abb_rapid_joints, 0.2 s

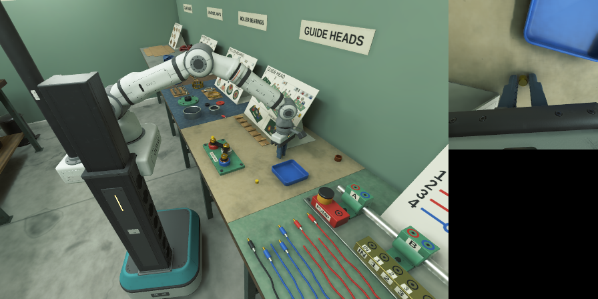R joints 98 63 64 0 53 44, -40 -682 14, 0 1 -100, -61 79 1, 18. Torso joints 568. Base. Camera -805 -400 637, 80 -3 -59, -8 -99 -6
MoveAbsJ [98.3,63.3,64.3,-0.4,52.8,44.2], vmax, fine, tool0;
g_MoveTo 17.5;
Set_torso [567.6];
Set_base [0.0,0.0,0.0];

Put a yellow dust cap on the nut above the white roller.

g_MoveTo 6.1;
